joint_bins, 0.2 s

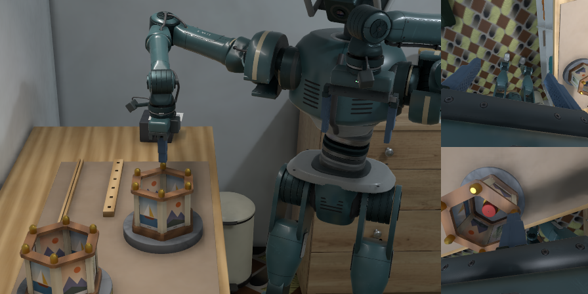R joints 44 104 -51 129 -86 79 -77, 285 -408 189, 0 0 -100, -96 -26 0, 0. L joints 132 20 -112 73 -51 97 -133, 486 113 439, 0 0 -100, 0 -100 0, 110. Torso joints 476. Base. Camera 1663 298 934, -84 -33 -42, -38 93 2

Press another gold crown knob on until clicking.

125 126 124 127 124 124 128 0 127 127 128 127 128 128 128 255 128 128 128 128
